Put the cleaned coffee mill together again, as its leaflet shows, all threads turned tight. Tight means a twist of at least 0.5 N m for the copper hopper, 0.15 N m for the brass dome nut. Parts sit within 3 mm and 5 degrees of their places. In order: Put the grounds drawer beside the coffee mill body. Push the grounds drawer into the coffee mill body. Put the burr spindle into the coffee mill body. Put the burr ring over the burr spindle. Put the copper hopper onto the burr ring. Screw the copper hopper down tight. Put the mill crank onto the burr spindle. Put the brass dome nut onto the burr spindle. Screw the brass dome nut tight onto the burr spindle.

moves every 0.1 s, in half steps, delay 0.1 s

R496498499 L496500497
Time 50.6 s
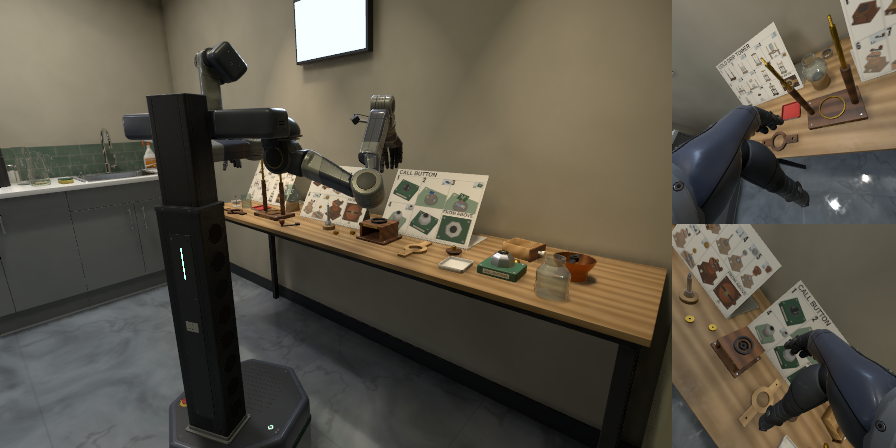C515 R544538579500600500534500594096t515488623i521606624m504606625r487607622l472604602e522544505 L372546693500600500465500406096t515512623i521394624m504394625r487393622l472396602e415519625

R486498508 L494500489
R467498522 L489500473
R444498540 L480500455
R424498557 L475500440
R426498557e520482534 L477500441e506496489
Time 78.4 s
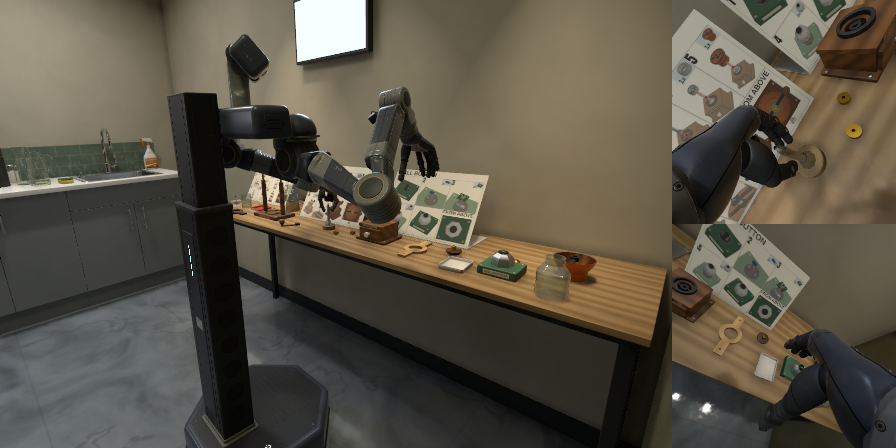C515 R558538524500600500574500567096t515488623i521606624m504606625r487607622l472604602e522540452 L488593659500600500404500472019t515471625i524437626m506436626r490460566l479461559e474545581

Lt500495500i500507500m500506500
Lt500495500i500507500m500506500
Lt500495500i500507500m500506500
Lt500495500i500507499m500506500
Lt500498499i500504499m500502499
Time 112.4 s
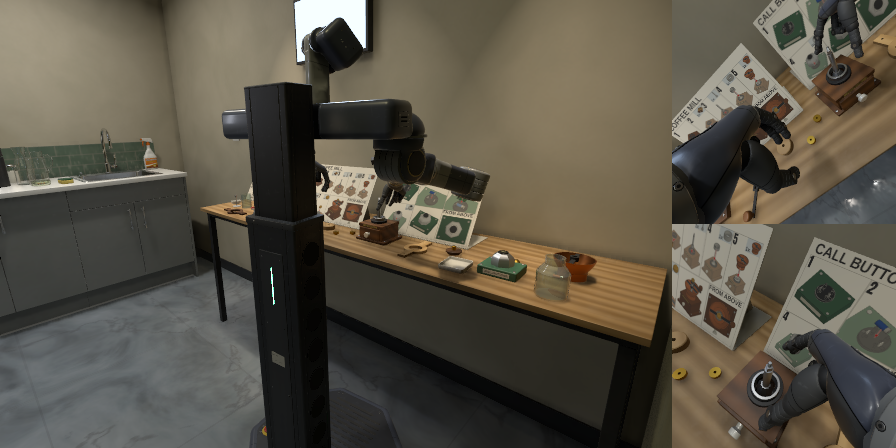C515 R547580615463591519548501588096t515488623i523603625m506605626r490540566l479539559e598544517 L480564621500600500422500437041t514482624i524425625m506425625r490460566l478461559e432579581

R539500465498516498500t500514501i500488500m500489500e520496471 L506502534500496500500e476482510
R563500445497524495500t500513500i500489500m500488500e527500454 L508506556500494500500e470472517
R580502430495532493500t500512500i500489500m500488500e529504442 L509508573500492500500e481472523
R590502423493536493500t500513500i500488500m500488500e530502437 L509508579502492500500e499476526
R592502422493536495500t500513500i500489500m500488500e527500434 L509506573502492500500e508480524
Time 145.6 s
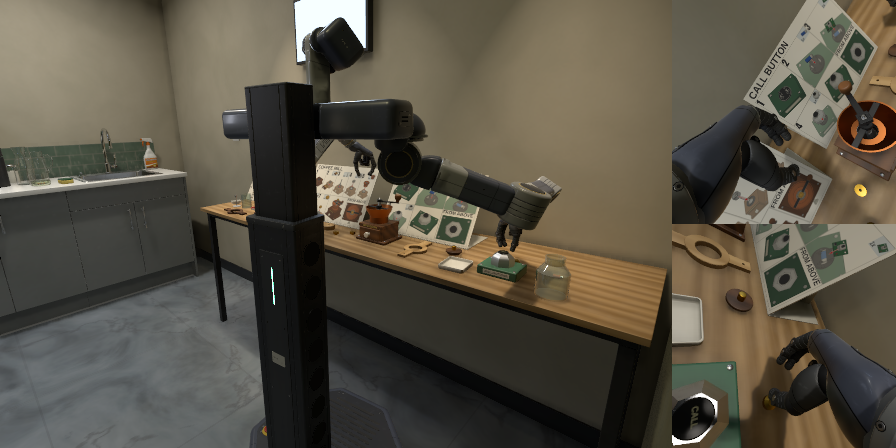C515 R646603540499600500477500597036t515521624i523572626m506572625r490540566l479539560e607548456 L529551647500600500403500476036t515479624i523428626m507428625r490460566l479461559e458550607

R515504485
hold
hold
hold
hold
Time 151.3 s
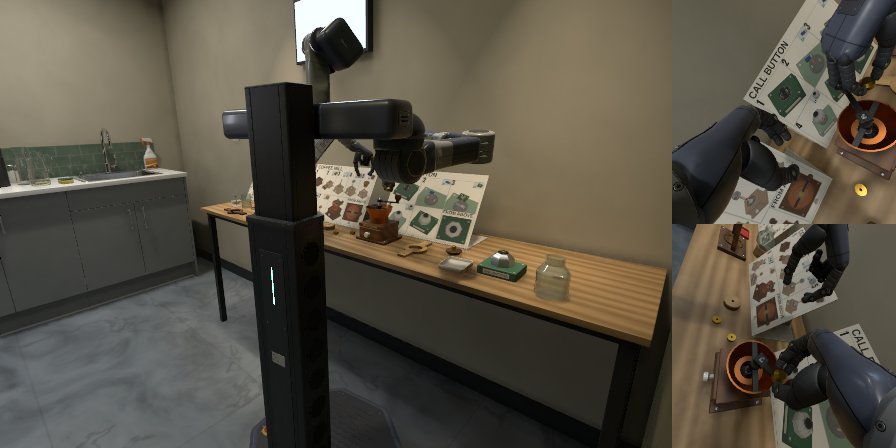C515 R547563614495600501471498596016t514531624i523563625m506562624r490542556l478542551e599517521 L529551647500600500403500476036t515479624i523428626m507428625r490460566l479461559e458550607

R467526522
R489530506
R498520498
hold
hold
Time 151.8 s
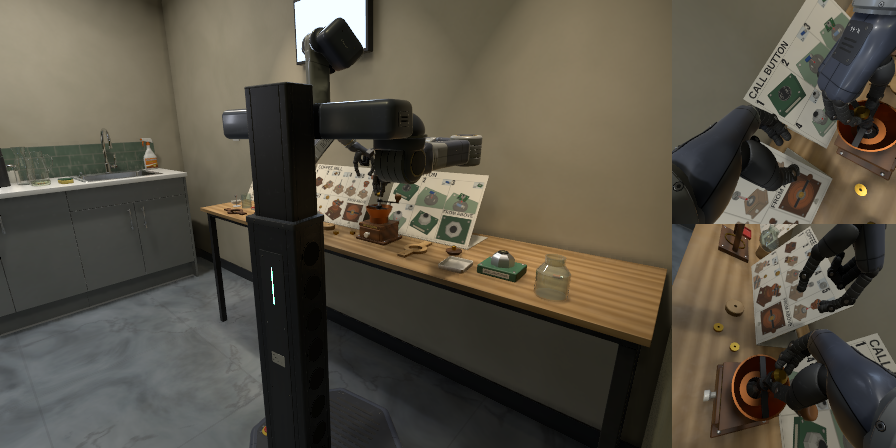C515 R542568617495600501471498596016t514531624i523563625m506562624r490542556l478542551e596520525 L529551647500600500403500476036t515479624i523428626m507428625r490460566l479461559e458550607

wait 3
R503498496
hold
R501498496
hold
hold
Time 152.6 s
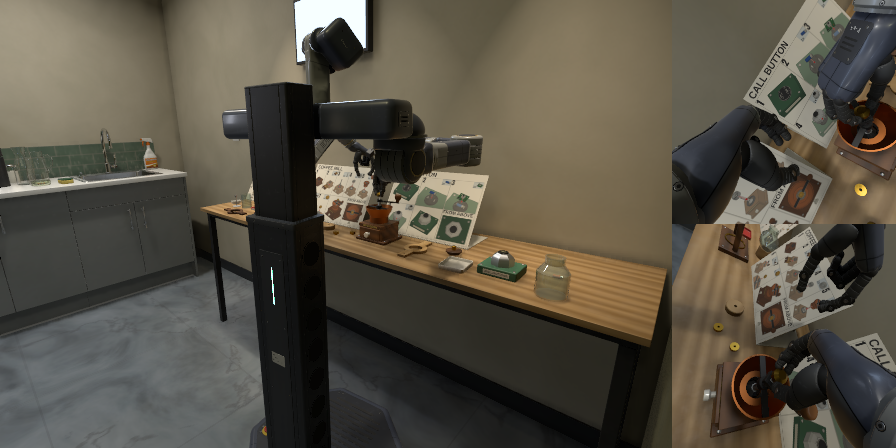C515 R543568617495600501471497596016t514531624i523563625m506562624r490542556l478542551e596520525 L529551647500600500403500476036t515479624i523428626m507428625r490460566l479461559e458550607

R499500496
R499502496t502509497i499494498m501498499r500501500
R499506496
R501508496
R501508496
R500506498
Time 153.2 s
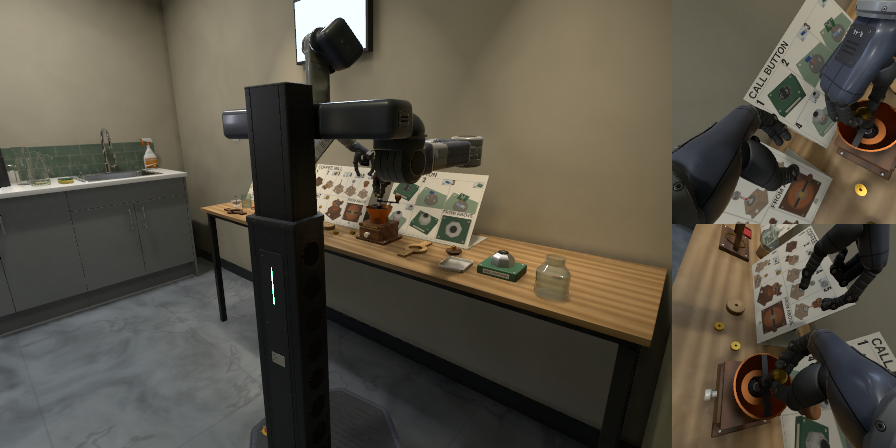C515 R542570616495600501471497596017t515531623i523563625m507562624r490543556l478542551e596521525 L529551647500600500403500476036t515479624i523428626m507428625r490460566l479461559e458550607

R500504498
R500500498500500500500
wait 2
Rt501507499i500495499
Rt500502500i500498500m500499500
Rt500499500i500501500m500501500
Rt500498500i499502500m500502500
Rt500497500i500504500m500504500
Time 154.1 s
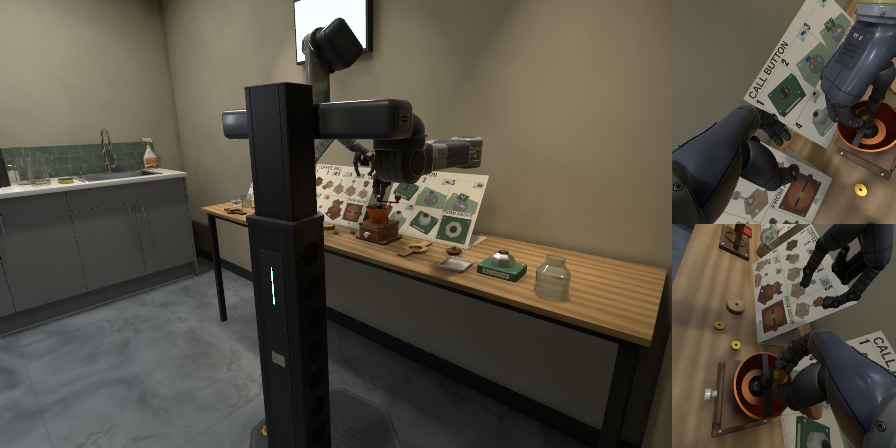C515 R543571617495600501471498596020t515529624i523564625m507563625r490543556l478542551e596521525 L529551647500600500403500476036t515479624i523428626m507428625r490460566l479461559e458550607

Ri500503500
Rt500498500m500504500r500499501l500499501
R499498496t500498500i500502500r500498504
Rt500498500r500499504l501498505
Rt500498500r500499507l501499504
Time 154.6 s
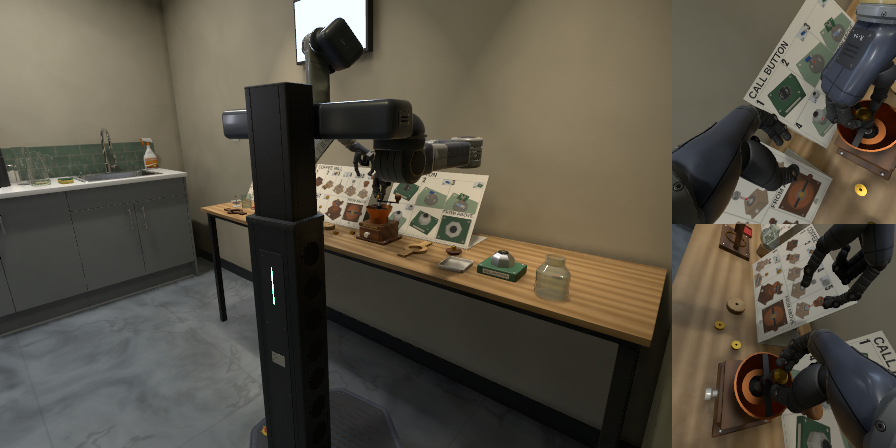C515 R542571616495600501471498596027t514526624i523568625m507568625r490541559l478541552e596521525 L529551647500600500403500476036t515479624i523428626m507428625r490460566l479461559e458550607

R500496498500500502500t500495500i500505500m500505500r500499505l501499506 L501500496500496500500t500498500i500501500
R505478497499502504500t501492500i500508500m500508500r500499505 L505502487500480500500t500499500m500501500
R511458496498506510500m500507501r500500502l500499504e505486493 L509506475500462500500
R531454496493518527500r500500502l500500502 L515510462500442500500
R552464494489530547500l500500501 L519514455500428502500
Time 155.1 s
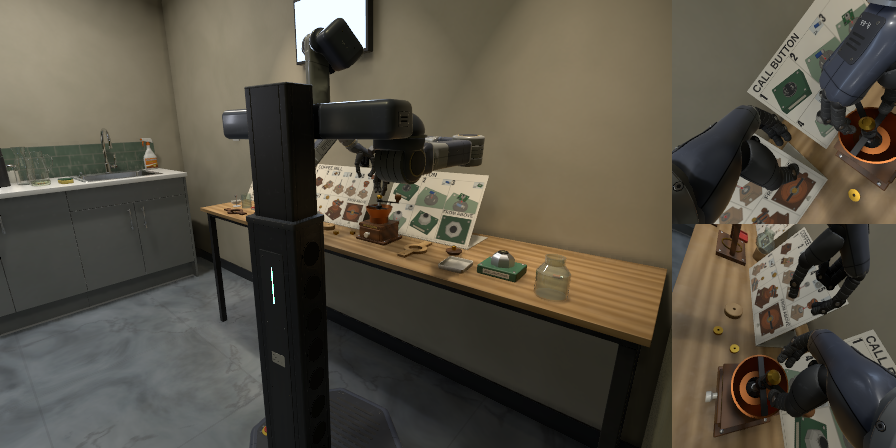C515 R545564616485599499478498598043t515519624i523576625m507576625r490540566l478539559e598520523 L531553643500600500413500451034t515478624i523429626m507429625r490460566l479461559e458554605

R567472492490536561500t500499501 L523516452500422502500
R573476491496540566500 L523516452500420500500e536508493
R571486489500542567500e530564437 L521516451500420500500
R565496488504540564500 L519514453500422500500
R549512491507532550500 L516510460500436500500
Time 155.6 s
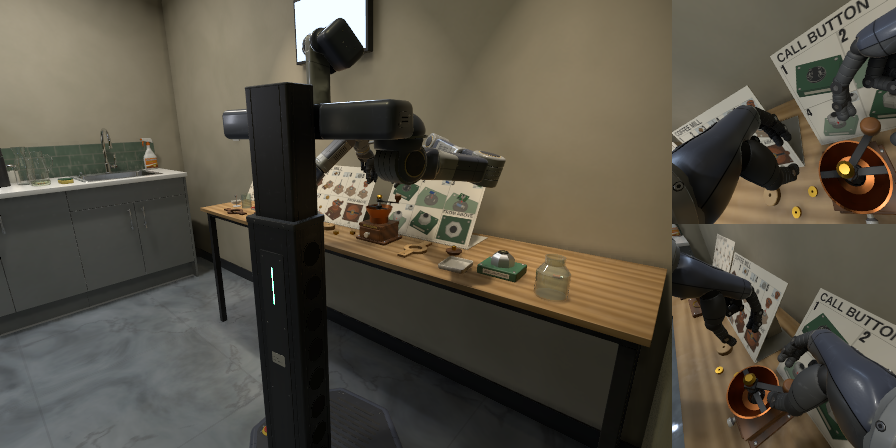C515 R562558615433573511516499599044t515517625i523576625m507576626r490540566l478539559e606536507 L537557630500600500469500405034t515478624i523429626m507429625r490460566l479461559e469557602

R534528494508522534500 L514508468500450500500e526462511
R525534495507518528500 L511508474500456502500e492408541
R515536497506516523500 L509510473498452502500e489370547
R495538503505512517500 L510514467498442500500e511354530
R478536508504508511500 L513514464498434500500e537360509
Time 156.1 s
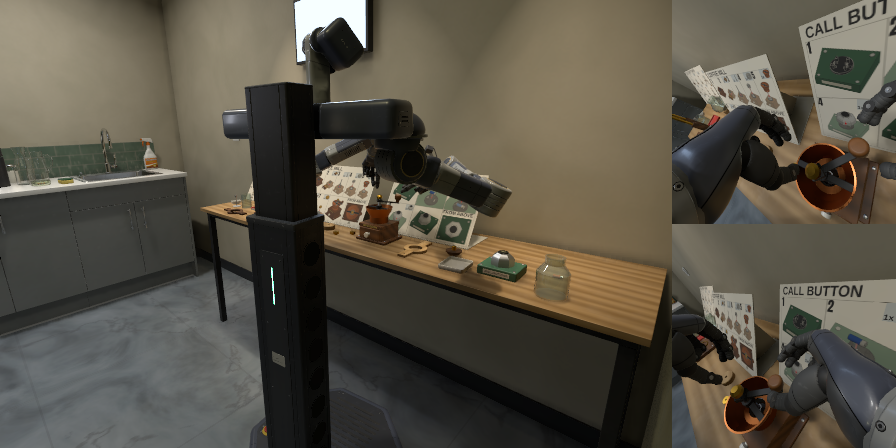C515 R567566615419552528533500594044t515518625i523576625m507576626r490540566l478539559e604553498 L541561622500600500517500401034t515478624i523429626m507429625r490460566l479461559e472532609

R470530509 L510508467498442500500e547394490
R470520509 L508504477500456498500e539432485
R478510506500500500500 L502502488500478498500e522466490
L499500496498494500500
L498498498
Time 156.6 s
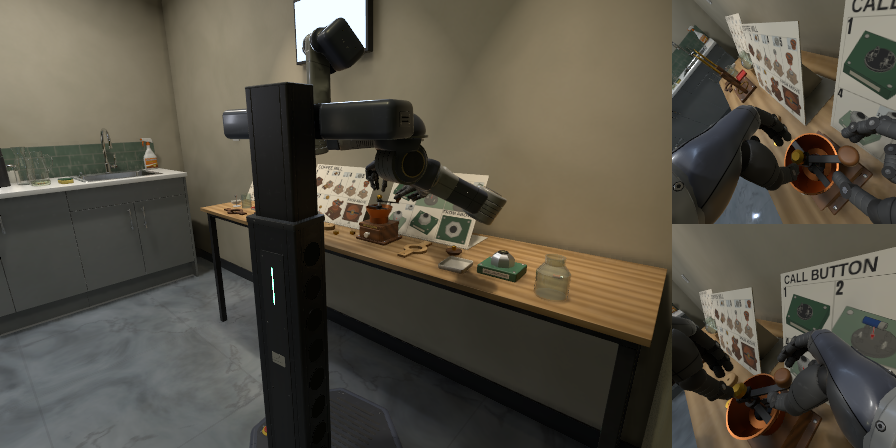C515 R561571617419550530534500594044t515518625i523576625m507576626r490540566l478539559e602556499 L542562617500600500548500412034t515478624i523429626m507429625r490460566l479461559e479515607

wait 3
L498500498
hold
L498500498
hold
hold
L498514498e504498499
